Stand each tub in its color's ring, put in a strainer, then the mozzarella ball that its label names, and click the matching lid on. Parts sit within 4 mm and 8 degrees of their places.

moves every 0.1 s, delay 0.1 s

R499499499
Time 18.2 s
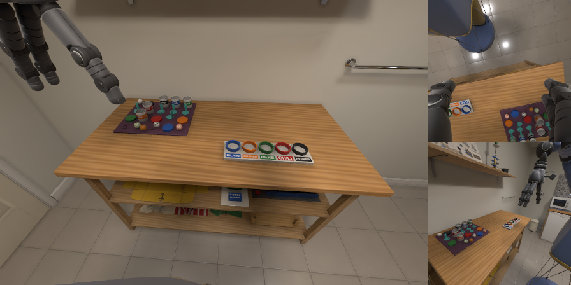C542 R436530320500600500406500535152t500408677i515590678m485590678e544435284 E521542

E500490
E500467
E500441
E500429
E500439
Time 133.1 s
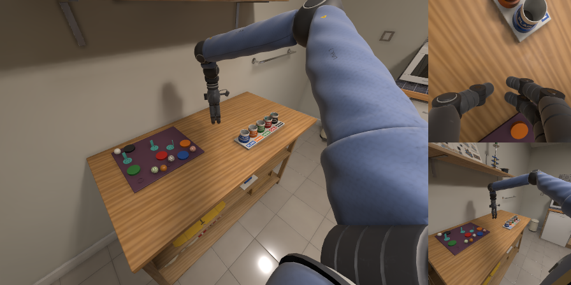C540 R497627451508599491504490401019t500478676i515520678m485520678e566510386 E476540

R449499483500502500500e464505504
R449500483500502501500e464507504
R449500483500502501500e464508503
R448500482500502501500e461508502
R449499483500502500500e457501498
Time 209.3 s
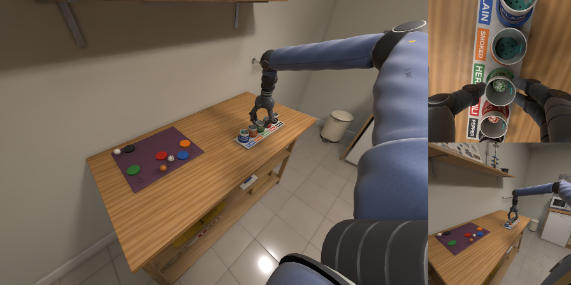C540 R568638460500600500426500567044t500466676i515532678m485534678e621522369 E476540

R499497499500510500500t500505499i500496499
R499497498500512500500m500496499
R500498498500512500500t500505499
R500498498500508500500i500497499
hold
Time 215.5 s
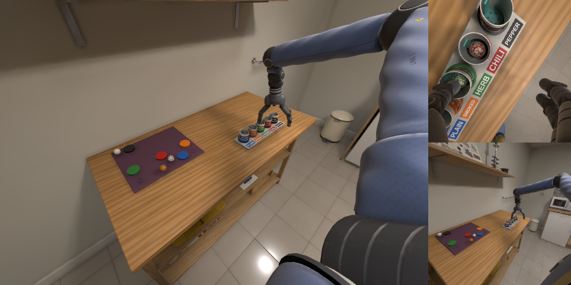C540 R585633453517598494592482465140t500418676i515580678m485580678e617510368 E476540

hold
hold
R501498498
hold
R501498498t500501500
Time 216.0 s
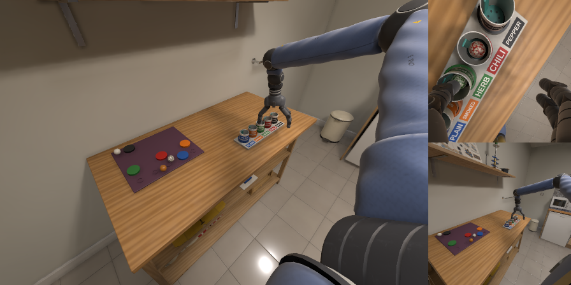C540 R585635454517598494592482465140t500417676i515580678m485580678e618511368 E476540

R501498499
hold
hold
R500497498t500500501
R500494498
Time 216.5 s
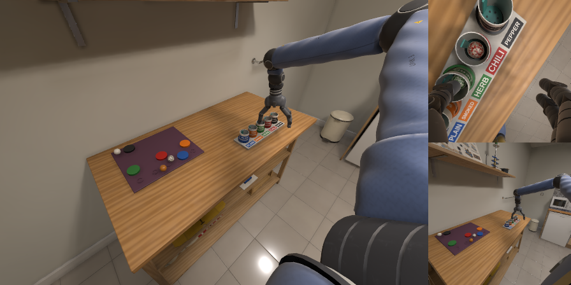C540 R586635454517598494592482465139t500418676i515580678m485580678e618511368 E476540

R500491498
R498487499
R496480500t500500499
R493475501500500501500
R494481500501500502500
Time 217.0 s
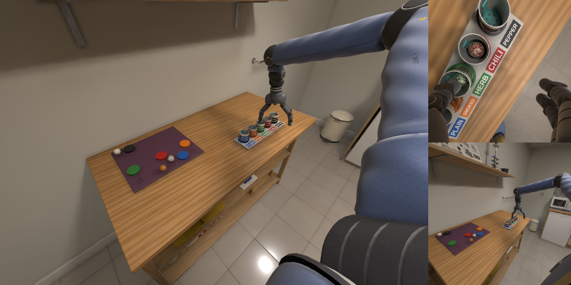C540 R585629454517598494592482465139t500418677i515580678m485580678e618508366 E476540

hold
R500498499500500500500
hold
R496498500500500500500
R483497504502500504500
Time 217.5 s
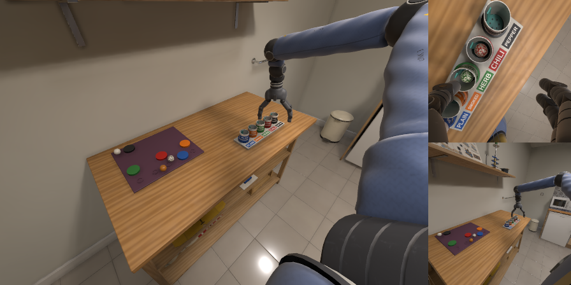C540 R584626454515599494592484465139t500418676i515580678m485580678e618508366 E476540

R469496510503500508500
R465500512503500509500
R468505511503500509500e501519507
R478509507503500507500e506522505
R490510503502500504500e506521504
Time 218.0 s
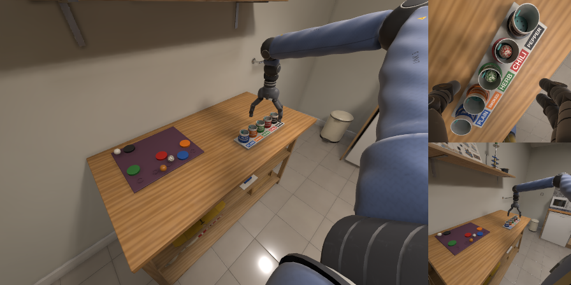C540 R570626460504600498593496465140t500418676i515580678m485580678e618511368 E476540

R496506500
hold
hold
hold
hold
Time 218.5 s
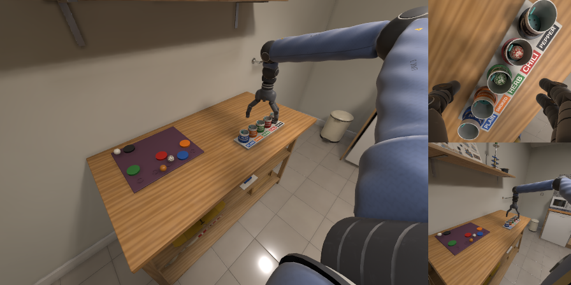C540 R567629461500600500594500465140t500418676i515580678m485580678e619516368 E476540

R494492495501501500500t500509500i500491500m500493499
R485486490t500513500i500488500m500489499
R472486481502502499500i500488500m500489500
R461491475502504499500t500506500i500488500m500488500
R454496472502504499500t500504500i500487500m500487500e492495503
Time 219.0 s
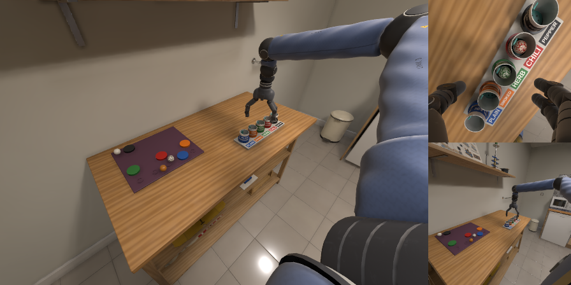C540 R562626457501600501593500463118t500429676i515569678m485570678e620514367 E476540

R452499471502504499500t500505500i500488500m500488500
R452501470503504499500t500507500i500488500m500488500
R452502469503504499500t500508500i500488500m500488500
R452502469502504499500t500509500i500488500m500488500e480497510
R452502470502504499500t500509500i500488500m500488500e476495511
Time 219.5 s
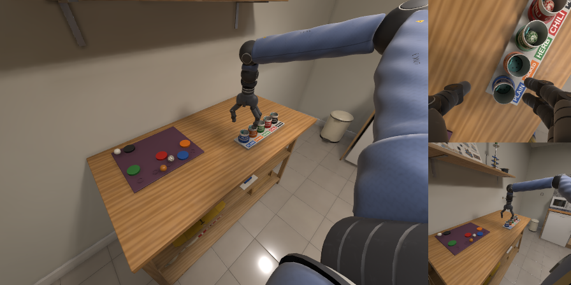C540 R535626441504600507589500455087t500439676i515549678m485550678e612511371 E476540

R451502470502504499500t500509500i500488500m500488500e474496512
R451502470502504500500t500510500i500495500m500490500e472496512
R452502470502504499500t500512500i500495500m500495500
R452501470503504499500t500512500i500496500m500497500
R452501470502504499500t500511500m500498500
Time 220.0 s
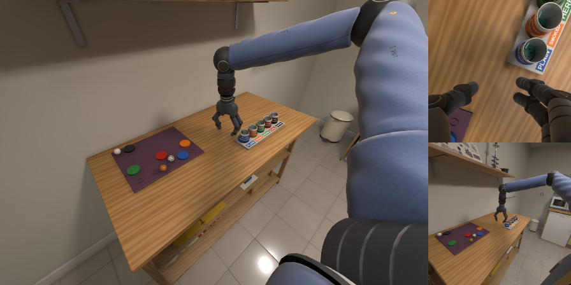C540 R512628427507599510586500449061t500453676i515538678m485536678e599508376 E476540

R452502470502504499500t500504499i500495499m500495499e459495512
R451502470502504499500t500502500i500499500m500499500
R451502470502505499500t500504500i500497500m500497500
R452502469502504499500t500510498i500494499m500494499
R452502469503504498500t500501500i500499500m500500501e448497508
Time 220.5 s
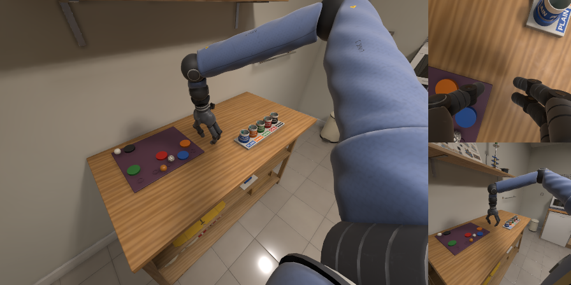C540 R487630412510598514581500442047t500463676i515533678m485533678e577505382 E476540

R452502469503504498500t500498501i500503501m500503501e444496505
R452502470502504498500e444499504
R451502469502504499500e444502502
R452502470502504499500i500501500e445503500
R451504470502504499500e441504497
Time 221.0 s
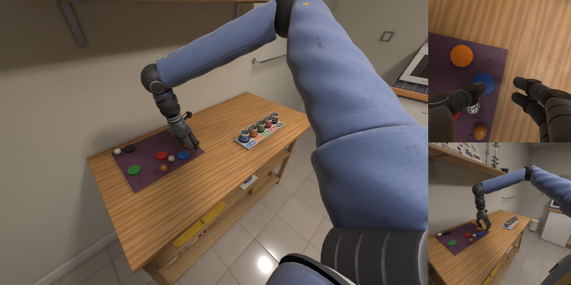C540 R463632396515597518577500436046t500465677i515533678m485533678e547503385 E476540

R452504471502504498500e441503494
R456507472502504498500e439494487
R463510476502504499500e444484481
R475511483e457484482
R486511490501501500500e475496491
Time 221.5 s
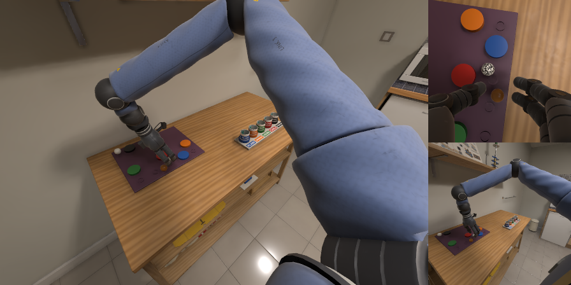C540 R440636382520596520572500430046t500464677i515534678m485533678e516500379 E476540

R495507497e491503498
hold
hold
hold
R500507498t500504500i500495500m500495500
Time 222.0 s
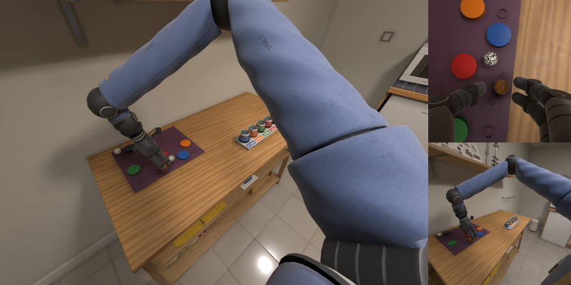C540 R436639380520596520571500429046t500464677i515534678m485533678e509498376 E476540

R500516498t500512500i500487500m500487500
R500520499t500512500m500487500
R500517499t500501499i500498499m500498499
R500509498t500506498i500495498m500494498
Rt500504500i500496500m500497500
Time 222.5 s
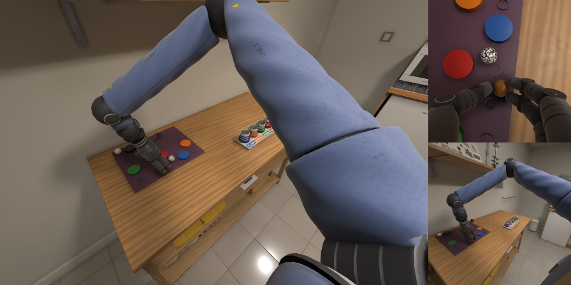C540 R437647380520596520571500429027t500474676i515524678m485523678e507504378 E476540

Rt500505499i500496499m500496499
Rt500508497i500493498m500493498
Rt500513495i500491497m500489496
Rt500511496m500491497
Rt500511496i500490497m500491497
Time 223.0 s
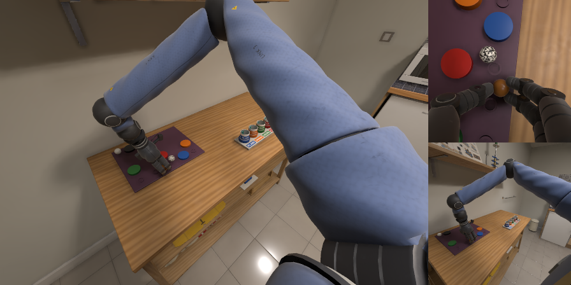C540 R437647380520596520571500429017t500479675i515520677m485518677e507504378 E476540

hold
R500496499498500502500t500510497
R500492500496500504500i500492498m500493498
R501487501492500507500
R501483500489500509500t500509497i500493498m500494498
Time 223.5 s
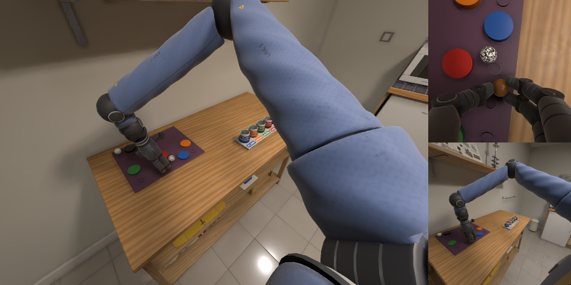C540 R437645380516597516571500430016t500480675i515519677m485518677e511504379 E476540

R501480500487501511500t500508497m500494498
R501481501488501510500t500507498i500494498m500495499
R500488500492500507500t500506498e529503506
R499495499i500495498m500496499e512501502
Rt500505498e502502501
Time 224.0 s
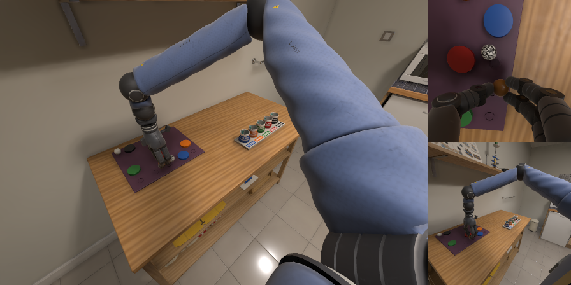C540 R436638380501600498571498429016t500479676i515519678m485518678e532504384 E476540

Rm500497499
Ri500496499
Rt500505498
R501499499
R501499499
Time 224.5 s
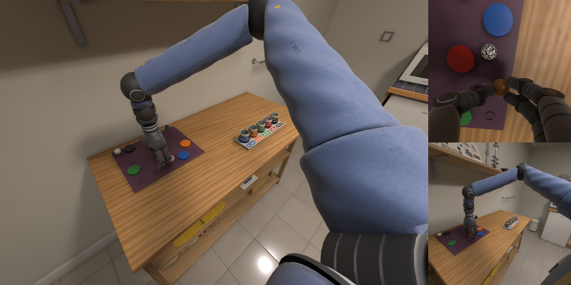C540 R436638380501600498571498429017t500479676i515519678m485518678e533504384 E476540

hold
R500499499
hold
Ri500495499m500496499
R502495500
R508488503
R518483509
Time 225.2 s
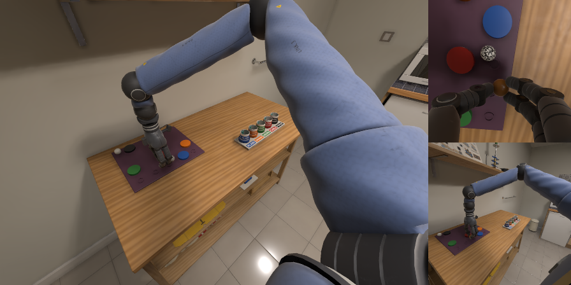C540 R438637381501600498571498429017t500479676i515519678m485518678e534504384 E476540

R530484516i500495498
R540487522t500505499m500497499
R544490525500501499500e542495499
R544492525e540496497
R544494524i500496499e540499497
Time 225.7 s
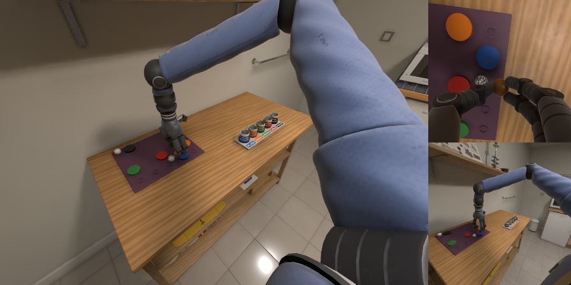C540 R456631391501600499570498429017t500479676i515519678m485518678e551500384 E476540

R544494525500501500500t500504498i500497499m500498499e541500496
R545493525t500504499
R546494525t500503499
R545494525t500504499
R545494525501501499500e534501493
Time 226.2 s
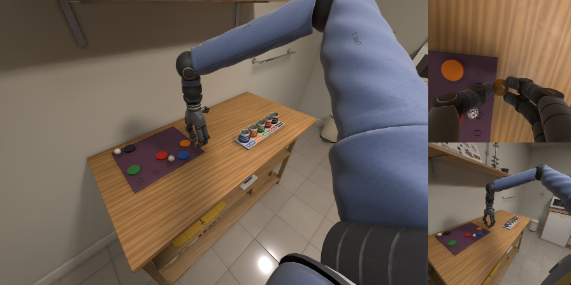C540 R479628405500600498570498428017t500478676i515519678m485518678e574500381 E476540

R545494525e532501492
R545493525e536511494
R546494524500501499500e538520496
R546494525
R545495524
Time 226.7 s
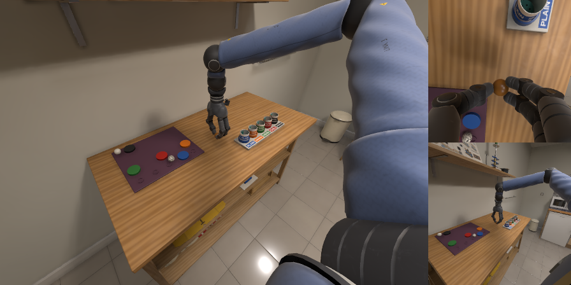C540 R503626419501600498568498427017t500478676i515519678m485518678e594504377 E476540

R545493525
R545493524500501499500e523504491
R544493525e520503491
R544494525e519504492
R546495525e519505492
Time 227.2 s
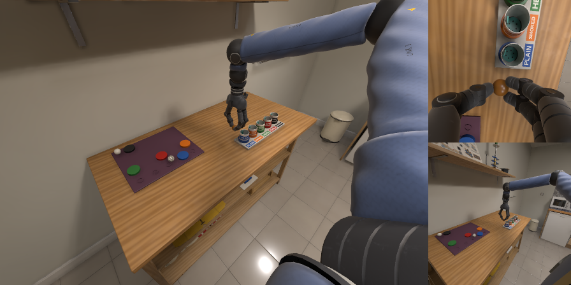C540 R527623433501600498568498427017t500478676i515519678m485518678e608506372 E476540

R545495525e516505493
R542497523501501499500e513506495
R538501521e510507497
R530505516e507508499
R519509509e503509502
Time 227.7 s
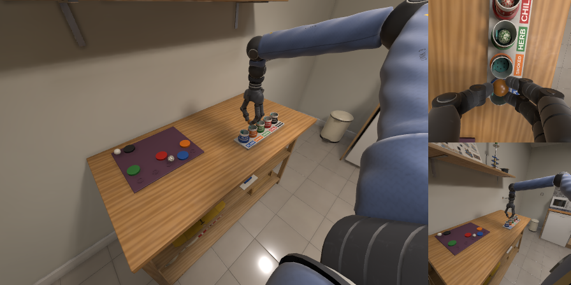C540 R549623446501600498567498426017t500478676i515519678m485518678e617508367 E476540

R509508504e500507503
Re498504503
hold
hold
hold
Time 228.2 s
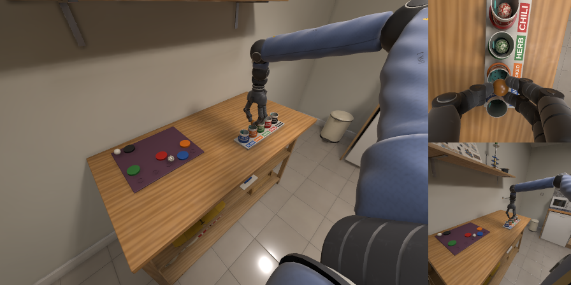C540 R553627448501600499567498426017t500478676i515519678m485518678e618510367 E476540

hold
R498498499m500499500
hold
hold
hold
R500505498t500503499i500497499
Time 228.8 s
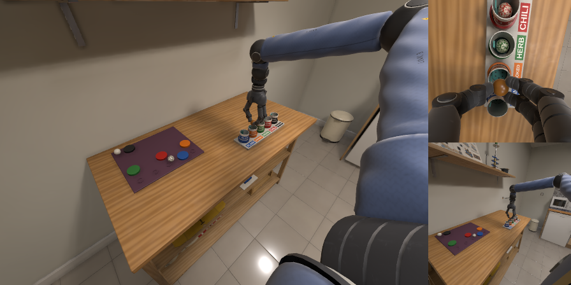C540 R553626448501600499567498426018t500479676i515519678m485518678e618510368 E476540

R500513498t500502499i500498499m500499500
R500514498
R500508499
R500503498
Rt500503499i500497499
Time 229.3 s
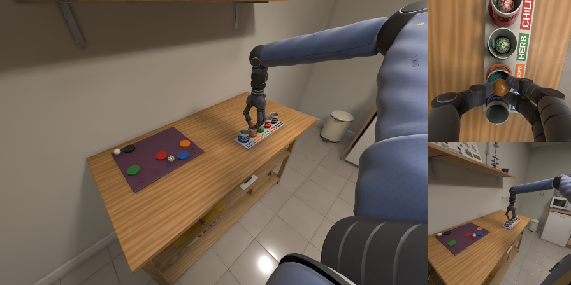C540 R553632448501600499567498426018t500478676i515520678m485519678e618513368 E476540

hold
hold
R499498499t500502500i500498500
Rt500499500i500500501m500499500
Rt500498500i500502500m500502500
Rt500497500i500503500m500503500
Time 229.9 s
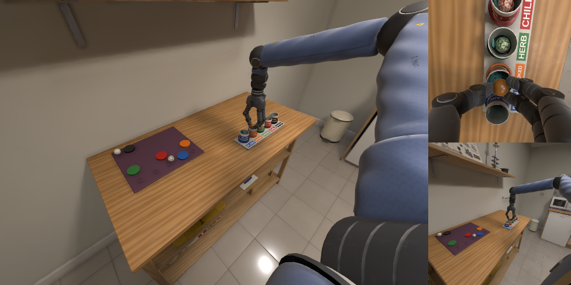C540 R553632448501600499567498426019t500478676i515520678m485519678e618513369 E476540

Rt500496500i500504499m500505500
Rt500491500i500509500m500511500
Rt500485500i500516500m500517500
hold
hold
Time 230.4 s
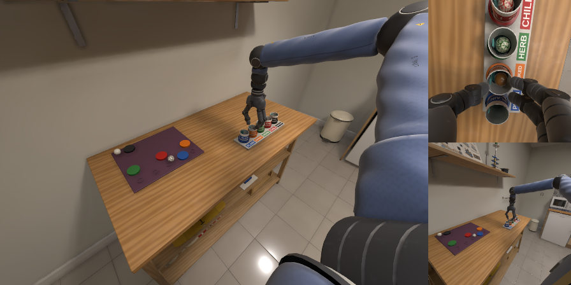C540 R553632448501600499567498426046t500465677i515533678m485533678e618513369 E476540

hold
hold
hold
R500495499
R500489499
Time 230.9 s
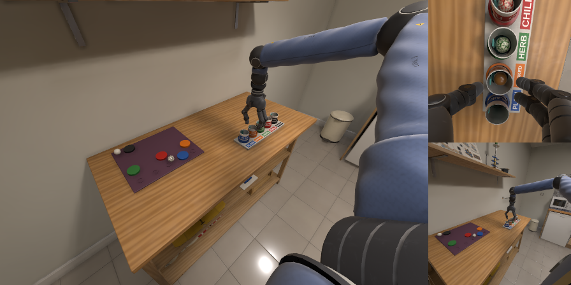C540 R553632448501600499567498426055t500460677i515539678m485538678e618513369 E476540

R499488499
R499493498
hold
hold
hold
hold
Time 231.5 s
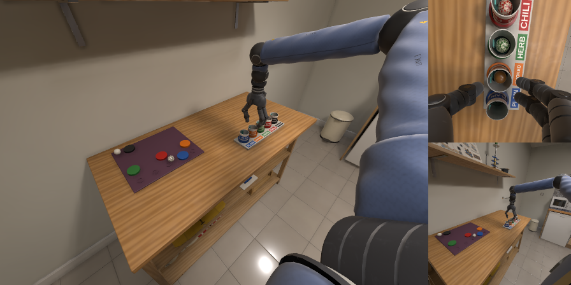C540 R553629448501600499567498426056t500460677i515539678m485538678e618512368 E476540

R501491499500496500500t500492500i500508500m500508500
R503486501499491499500t500483500i500517500m500517500
R506485503498483499500t500477500i500523500m500524500e489489502
R509489505498475498500t500474500i500526500m500526500
R514492507498468496500t500474500i500522500m500526500
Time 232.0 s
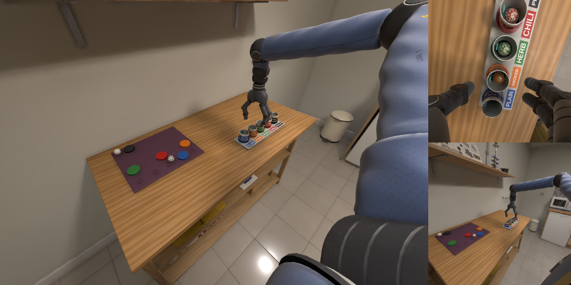C540 R555625449503600497579496439094t500441677i515558679m485558679e617509368 E476540

R517495508498464496500t500484500i500518499m500518499
R517497509498462495500t500490500i500511499m500510499e493502505
R518498509499462495500t500495499
R518501508500462495500
R516502508501462495500t500499500i500501500e504504499
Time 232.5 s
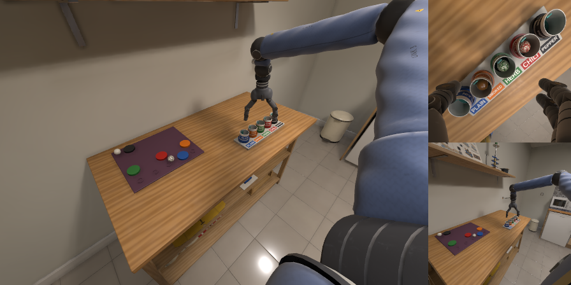C540 R564624454512599500599488501139t500418677i515580678m485580678e613506368 E476540

R514504506501465496500e510512499
R512508504501470496500t500501500
R507513503501481498500
R503518501501492499500
R500516499501498500500
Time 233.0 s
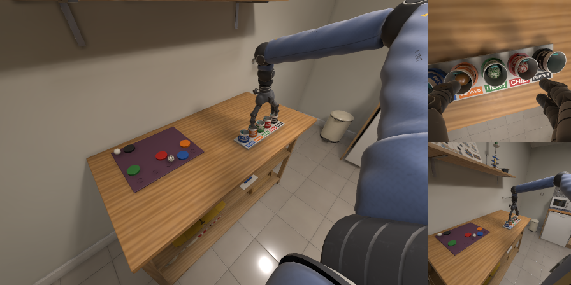C540 R570629458515598508585482549139t500418677i515581678m485580678e617508367 E476540

R500511498e503515504
R499506498e504517504
R500504498e503515504
Re500510504
hold
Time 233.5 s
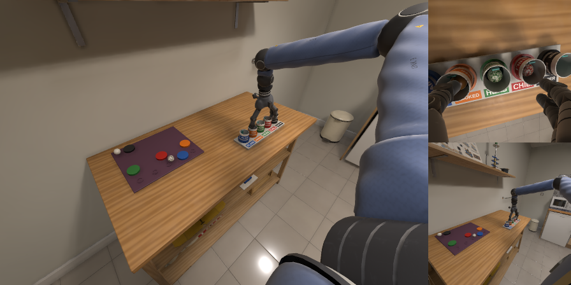C540 R570635458516598509585482549140t500418676i515581678m485580678e619514368 E476540

hold
R500498500
hold
R501499500
hold
